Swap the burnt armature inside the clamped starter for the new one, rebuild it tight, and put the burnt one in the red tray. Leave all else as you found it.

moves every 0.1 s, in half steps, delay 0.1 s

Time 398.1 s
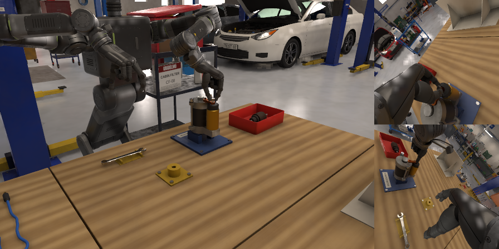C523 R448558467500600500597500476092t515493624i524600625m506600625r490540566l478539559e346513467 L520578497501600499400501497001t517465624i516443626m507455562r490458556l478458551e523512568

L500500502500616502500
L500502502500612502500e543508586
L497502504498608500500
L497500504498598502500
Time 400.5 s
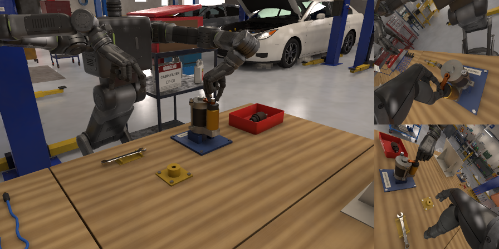C523 R448559467500600500597500476092t515493624i524600625m506600625r490540566l478539559e346513467 L520578496500600502600500509006t516468624i516439626m507455562r490458556l478458551e523531566

L499496506500394500500t499502500m500501505l501503505
L497496504498394502500m500501507l500501504e547484601
L498496502498402502500m499500505r500500502l500500503e530460578
L498498502498410502500i500501500m499500505r500500502
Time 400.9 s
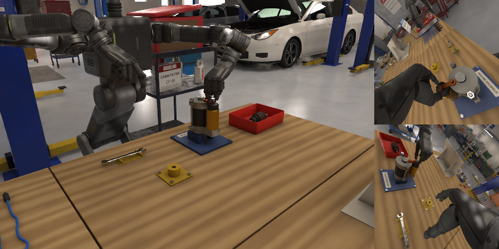C523 R448558467500600500597500476092t515493624i524600625m506600625r490540566l478539559e346514467 L521578497499600501569499572010t515471624i515434625m507456568r490460562l478460556e536530588

L500498502498418500500r500500502
L500498502498426500500m500500502r500500502l500500501e501444518
L498496502498430502500r500500502
L497498504500430502500r500500502e487438492
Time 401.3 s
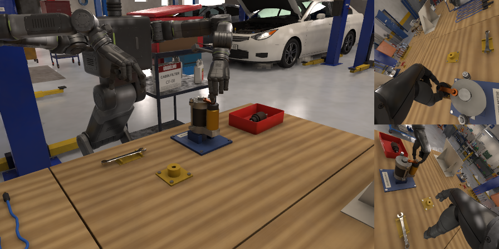C523 R448558467500600500597500476092t515493624i524600625m506600625r490540566l478539559e346513467 L521578496499600500516500599010t515471624i515435625m506457573r490460564l478460558e538519596

L497498504500430500500l501501501
L500496502500430500500
L500496500500420500500
L502498502500404500500e473482441
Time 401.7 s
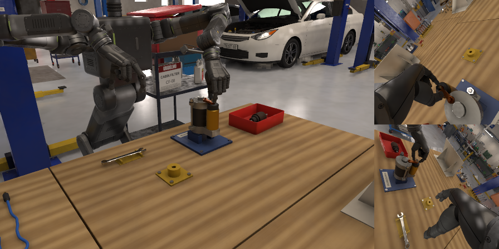C523 R448558467500600500597500476092t515493624i524600625m506600625r490540566l478539559e346514467 L520578497499600499468500595010t515471624i515435625m506457574r490460566l479461559e535509593

L500498502498392500500
L500498502500386500500e453490412
L500498502500384500500
L500498502500384500500e442510408
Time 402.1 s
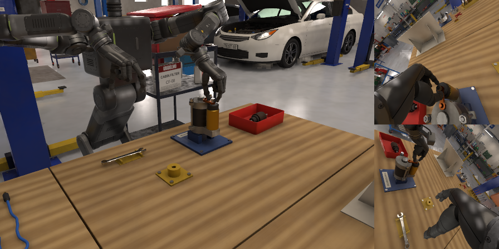C523 R448558467500600500597500476092t515493624i524600625m506600625r490540566l478539559e346514467 L521578496500600498412501548010t515471624i515435625m506457574r490460566l479461559e529506580

L497502504502382500500
L497500504502384500500
L496498501500384502500t500496500i500505500
L498498502500386502500e446570435
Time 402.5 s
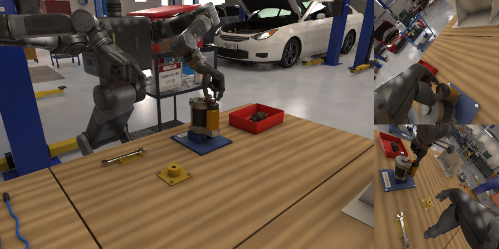C523 R448559467500600500597500476092t515493624i524600625m506600625r490540566l478539559e346513467 L521578496502600498406501466010t515471624i515435625m506457574r490460566l479461559e517511562

L499500504502404500500t500496500i500505500
L499504508502448500500t500496500i500501500
Lt500496500
Lt500496500
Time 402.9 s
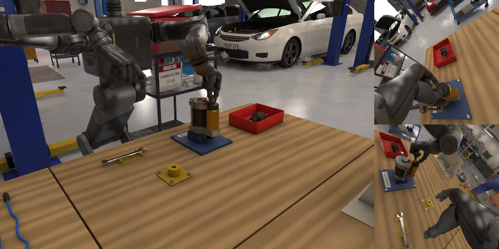C523 R448559467500600500597500476092t515493624i524600625m506600625r490540566l478539559e346513467 L520579496502600500444501417003t515466624i515439626m506457574r490460566l479461559e508521552

L501498504500522500500t500498499i501505499
L502498502500566500500t500493497i501510497m500500498r500500498l500500499
L502498502500600500500t500487495i502515495m500500497r500500497l500500497e554462553
L501498504500612500500t501487496m500500497l501500497
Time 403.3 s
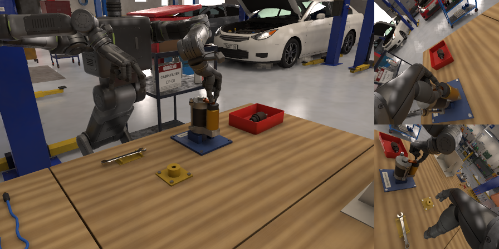C523 R448559467500600500597500476092t515493624i524600625m506600625r490540566l478539559e346513467 L520579496502600500429501430002t516465624i516440626m506456574r490460566l479461559e511520555

L499496504500616502500m500500497r500500497
L499496504500616502500t501486495m500500497r500500497l501499498
L500496502500616500500t501486495m500500497l500500498
L500498502498614500500m500500497r500500497l500500498
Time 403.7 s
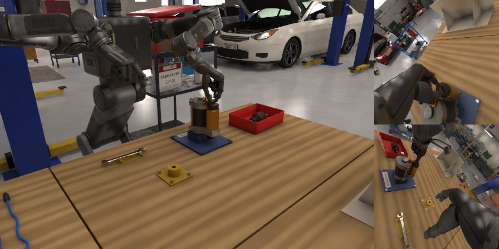C523 R448558467500600500597500476092t515493624i524600625m506600625r490540566l478539559e346513467 L520579496500600499400501505001t516465624i516442625m506456570r490460562l479461556e524513570

L499498504498614502500t501487496m500500497l500500498e548502591
L499498504500612502500m500500497r500500497l500499498
L500498502500606500500
L502498502498594502500m500500497r499499498l500499498e520514552
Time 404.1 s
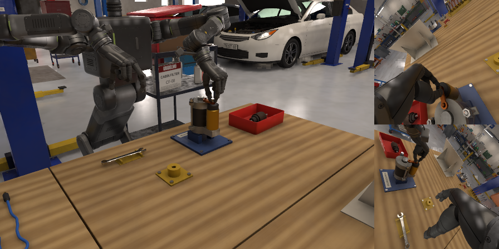C523 R448559467500600500597500476092t515493624i524600625m506600625r490540566l478539559e346514467 L520579496500600499429500570001t516464624i516441625m506456567r491460559l479460553e534513588

L502498502498582502500
L502498502498576502500
L502498502500572502500t500488496m500499499r500499499l500499499
L502498502500572500500
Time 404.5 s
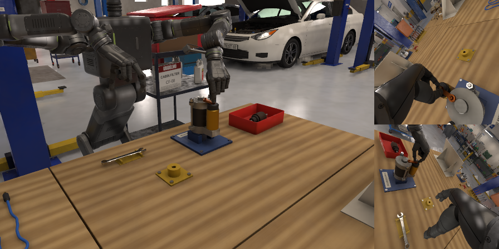C523 R448558467500600500597500476092t515493624i524600625m506600625r490540566l478539559e346514467 L520579496499600500494500600001t516464624i516441625m506456563r490459557l479459551e538517596

L502498502500574500500
L500498502498580500500r500498499
L500498502498586500500
L500498502500594500500
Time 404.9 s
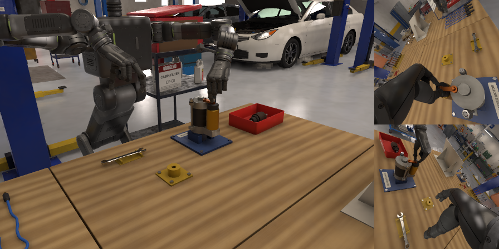C523 R448558467500600500597500476092t515493624i524600625m506600625r490540566l478539559e346514467 L520579496499600501546500589001t516464624i516441625m506455563r490458556l478458551e538526594

L500498502500606500500
L500498502498608500500
L500498502498598500500
L500498502500588498500t499490497i502512496
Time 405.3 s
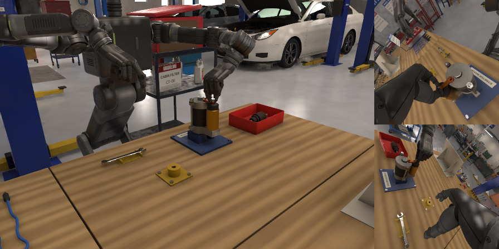C523 R448558467500600500597500476092t515493624i524600625m506600625r490540566l478539559e346514467 L520579496498600501593501536001t516464624i516441625m506455563r490457556l478458551e530533576

L500496502500560498500t500496499i501505499
Lt500501500i500499500
hold
Lt499501500i499498500
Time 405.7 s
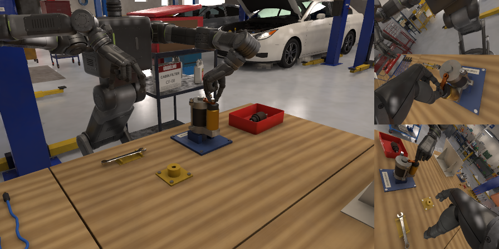C523 R448559467500600500597500476092t515493624i524600625m506600625r490540566l478539559e346514467 L520579496498600501600502494003t517466625i516441626m506455563r490457556l478458551e518531561

Lt500501500i500498500
Lt500504500i500496500
Lt500503500
Lt499503500i499497500m500499503r500501502l500501501
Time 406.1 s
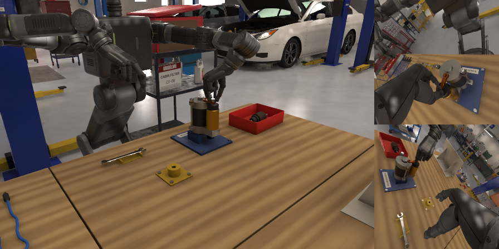C523 R448558467500600500597500476092t515493624i524600625m506600625r490540566l478539559e346513467 L520579496499600501600501494006t516468624i516438626m506455563r490457556l478458551e518531561

Lm500502507r500502506l500502505
L499498506m500501504r500502504l500502504
Lm500501506r500503504l501501506
Lm500500505r500501505
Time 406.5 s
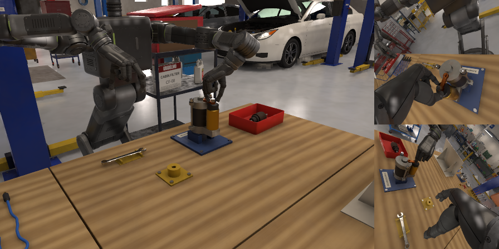C523 R448558467500600500597500476092t515493624i524600625m506600625r490540566l478539559e346514467 L520579496499600501600501494010t516471624i515435626m507456568r490459560l478460554e518531561

L499498504m500500505l501500504
Lr500499503l500500502
L501498504500486500500m500500502r500500502e514494512
L502498502500454500500
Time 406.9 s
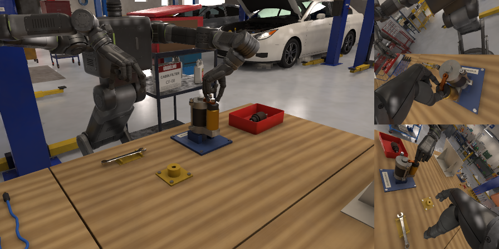C523 R448558467500600500597500476092t515493624i524600625m506600625r490540566l478539559e346514467 L520579497499600501600501494010t516471624i515435626m507456573r490460565l479461559e519531562

L501498504500426500500
L501500506500404500500e572508609
L501498506498392500500
L497494504498392502500e549480601
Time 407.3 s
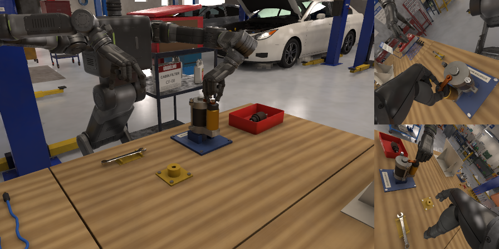C523 R448559467500600500597500476092t515493624i524600625m506600625r490540566l478539559e346513467 L521579497499600502592500540010t516471624i515435626m507457574r490460566l478461559e530532577

L496494501498402502500e531458576
L498496502498410500500
L500498502498420500500
L498498502498428502500
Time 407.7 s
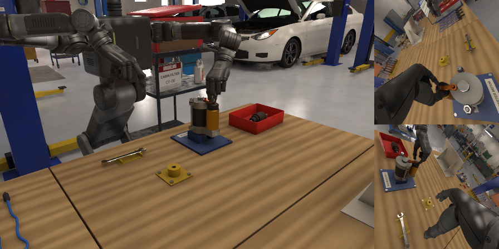C523 R448558467500600500597500476092t515493624i524600625m506600625r490540566l478539559e346513467 L521579497499600501542500591010t516471624i515435626m507457574r490460566l478461559e538524594

L498496502498430502500e493440503
L499496504500430500500
L499498504500430500500e485450481
L498498502500428500500
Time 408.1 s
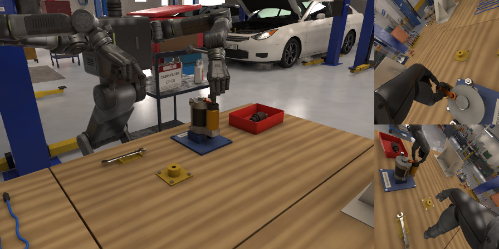C523 R448559467500600500597500476092t515493624i524600625m506600625r490540566l478539559e346513467 L520579497499600499492500600010t516471624i515435626m507457574r490460566l478461559e537513596

L500498502500420500500
L500496500500406500500e475482443
L498496500498394500500t503500500
L494496499498386500500t505500500e454492410
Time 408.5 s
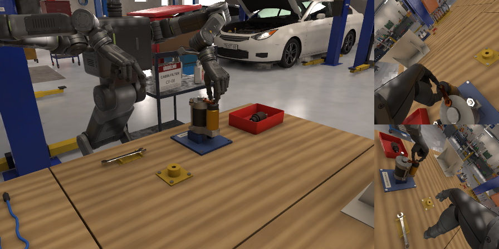C523 R448558467500600500597500476092t515493624i524600625m506600625r490540566l478539559e346514467 L521579497500600499439500579011t511471624i515435626m507457574r490460566l478461559e533508589

L492498497500384500500t508500501
L491498494500382502500t512501501e438508403
L492500499502382502500
L496498501502384500500t502500500
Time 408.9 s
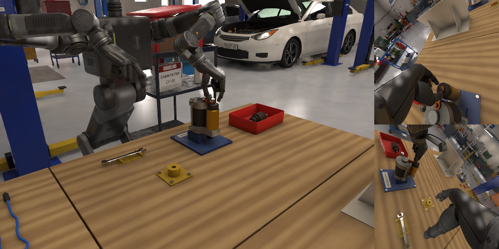C523 R448558467500600500597500476092t515493624i524600625m506600625r490540566l478539559e346513467 L521579497501600498400501508010t515471624i515435626m507457574r490460566l478461559e523507570

L499498504500384500500t498495500i501506500e446556429
L499498504500384500500e447574439
L499502506502406502500i501506500e449552449
L499502506502450500500t499496500i500505500
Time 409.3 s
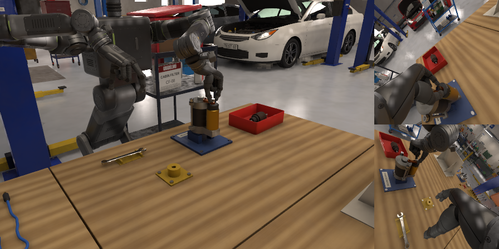C523 R448559467500600500597500476092t515493624i524600625m506600625r490540566l478539559e346514467 L521578496502600499428501431005t516468624i516439626m507457574r490460566l478461559e511518556

Lt499498499i500503499
Lt500493497i501508497m500500499r500499499l500500499
L499498504500522502500t501488496i502512495m500500497r500500497l501500497e514502512
L500498502498566500500t501486495i502513495
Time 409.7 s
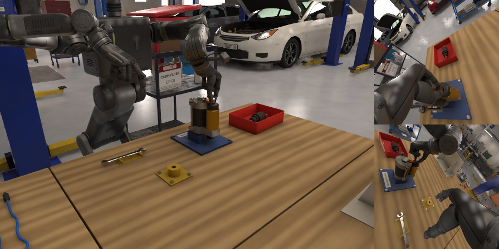C523 R448558467500600500597500476092t515493624i524600625m506600625r490540566l478539559e346514467 L520579497502600500445501417002t515467624i516442626m507457574r490460566l478461559e507521552

L500496502498600500500t501486496m500500497r500500497e555464551
L499496504500614500500i502513495m500500497r500500497l501500498
L499498504500616500500t502487496m500500497l500500498
L499498504500614500500m500500497r500500497l500500498
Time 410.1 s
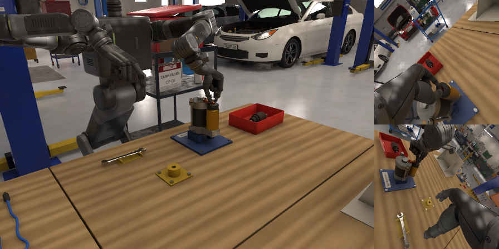C523 R448558467500600500597500476092t515493624i524600625m506600625r490540566l478539559e346513467 L520579496502600499411501454001t515465624i516442625m507456571r490460563l479461556e518515562

L499496504500614502500m500500497r500500497l500500498
L499498504500616502500e554492592
L499498504500614500500m500500497r500499498l500499498
L499498506500612500500t496488496m500500497
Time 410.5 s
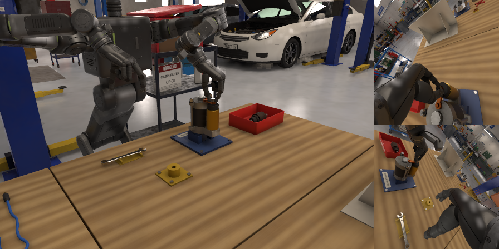C523 R448559467500600500597500476092t515493624i524600625m506600625r490540566l478539559e346513467 L520579496500600499411501545001t519465624i516442625m507456567r491460559l479461553e530512579

L499498506500604502500e531512574
L503498507500592502500t491493497i502515495m500499498r499499499l500499499
L505498507500580500500
L507498505498576500500
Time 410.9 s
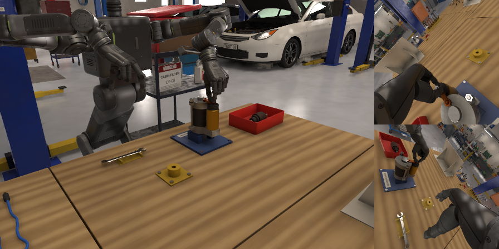C523 R448559467500600500597500476092t515493624i524600625m506600625r490540566l478539559e346513467 L519579496499600500467500594000t519461623i516442625m507456564r490459558l479459552e537514594

L509498506500572502500t497493497r500499499l500499499
L510498504500572502500
L510498504500572502500
L510498502500578502500
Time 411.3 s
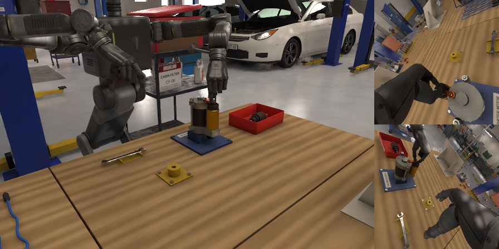C523 R448558467500600500597500476092t515493624i524600625m506600625r490540566l478539559e346513467 L519579497499600500514500599000t517462623i516443625m507455563r490458557l478458551e539521597

L508498501500584502500
L508498501500594500500t495491497r500499499
L508498499502604500500
L506498499502606502500
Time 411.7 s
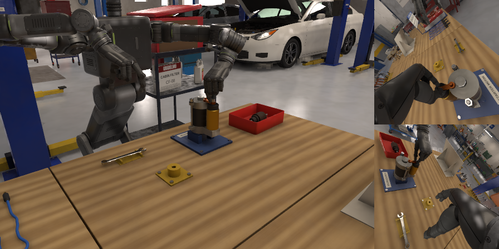C523 R448558468500600500597500476092t515493624i524600625m506600625r490540566l478539559e346513467 L520579497499600500573500569000t518462623i516444625m507455563r490458556l478458551e536531588

L505498497502598502500e427492385
L505498497500588502500t496493498i502511496
L502498498500558500500t499498499i501504498
L500498498t500501500i500501500
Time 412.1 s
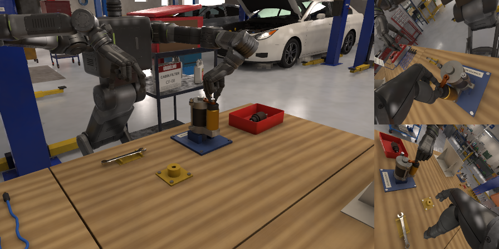C523 R448558468500600500597500476092t515493624i524600625m506600625r490540566l478539559e346514467 L520579497499600501600500504000t518462623i516443625m507455563r490457555l478458551e522531566

L500498500502502500500t499501500i500499500
L500498500502494502500t498502500i500499500
L500500500502466500500t499503500i500499499
L498498502502434500500t498505500i499497499m500500501r500501501l500500501e561506576
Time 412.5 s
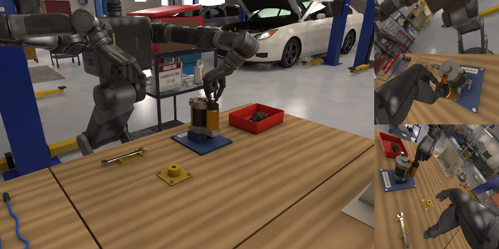C523 R448558467500600500597500476092t515493624i524600625m506600625r490540566l478539559e346513467 L521579497500600501600500495002t519464623i516440626m507455563r490457555l478458551e519531562

L499496506500410502500t497507500i499496499m500502504r500501504l500502504
L499496508500396502500t497505501m499501507r500503505l501503504e567500614
L497498506500392502500t498502501m499500505r500501506l500501503e552488607
L495496503498398502500m500500503l501502503e537468589
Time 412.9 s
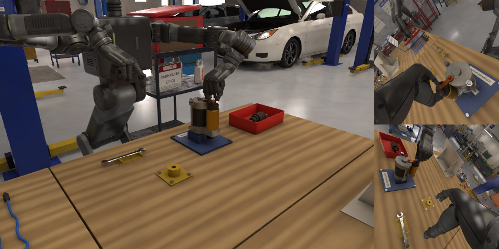C523 R448558467500600500597500476092t515493624i524600625m506600625r490540566l478539559e346513467 L521579497500600501586499551010t517471624i515435625m507457567r490459559l478460554e533531581

L496498501498406502500i500501500m500500502r500500502l501502503
L496496501500414502500t499500500m500500502r500500502l501501503e511448544
L498498502500424502500m500500502r500500502e502442523
L500498502498428502500m500500502r500500502
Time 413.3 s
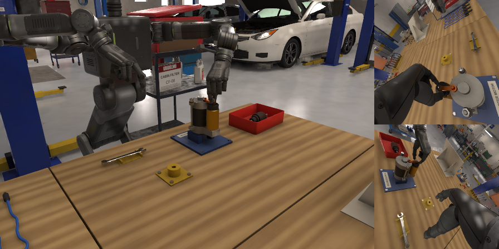C523 R448558467500600500597500476092t515493624i524600625m506600625r490540566l478539559e346514467 L520579497499600501534500594010t516471624i515435625m506457570r490460563l479462557e538523595

L500498502498430502500m500500502r500500502l500500501
L498498502500428502500m500500502l500500501e484442483
L498498502500428500500m500500502
L500496502500422500500l500499501
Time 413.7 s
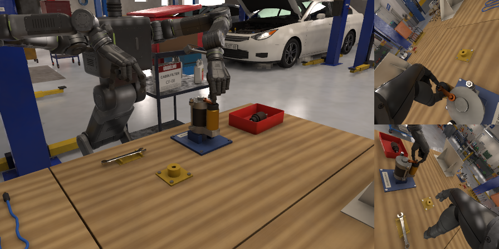C523 R448558467500600500597500476092t515493624i524600625m506600625r490540566l478539559e346514467 L520579497499600499484500599010t515471624i515435625m507457573r490460566l479462559e537512595

L500498502500408500500
L498498500500394500500e467486428
L496498499498388500500t505500500
L494498499498384500500t508500501e448498407
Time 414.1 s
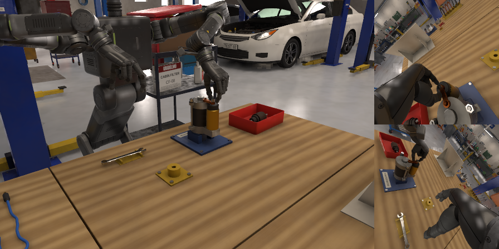C523 R448558467500600500597500476092t515493624i524600625m506600625r490540566l478539559e346513467 L521579497499600499428500569010t509471624i515435625m507457574r490460566l479461560e532507586

L490498496500382500500t512501501
L489498494500384502500t516502502e440522407
L492502497502382502500t512503501e437530413
L496500501502384500500t500497500i500502500e441546424
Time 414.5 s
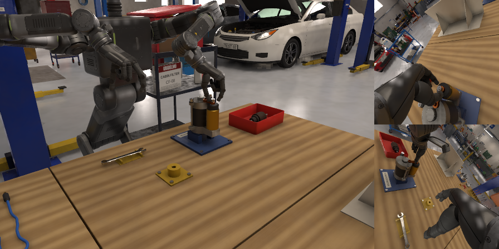C523 R448558467500600500597500476092t515493624i524600625m506600625r490540566l478539559e346514467 L521579497501600498400501494010t517471624i515435625m507457574r490460566l479461560e521509568

L497498504500384500500t495495500i500504501e448576433
L501498506500396500500
L501502508502436502500t497496500i500505500e463532466
L499500504500476500500i501507500e482504487
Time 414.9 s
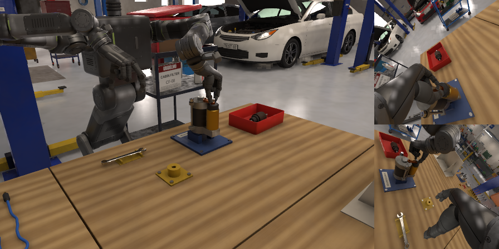C523 R448558467500600500597500476092t515493624i524600625m506600625r490540566l478539559e346513467 L520579496502600500436501423005t516467625i515438626m507457574r490460566l479461560e510521554

L499498504t500500499i501507500
Lt501496499i501504499
L499498504500512502500t501490497i501508496m500500499r500500498l500500498
L500498502500552502500t502484495i502512494m500500497r500500497e530492525
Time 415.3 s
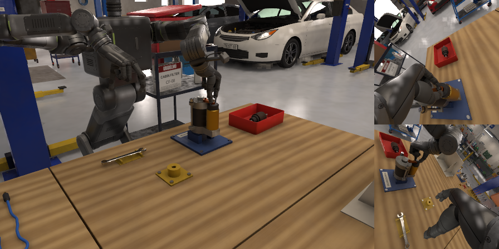C523 R448558467500600500597500476092t515493624i524600625m506600625r490540566l478539559e346513467 L520579497502600500445501416004t515468625i516441627m507457574r490460566l479461560e508521553

L500498502500592500500t501484495i502514495l501500497e551470549
L501498504498612500500i502514495m500500497r500500497
L501498504500616500500m500500497r500500497l501499498
L499498504500614500500m500500497l500500498
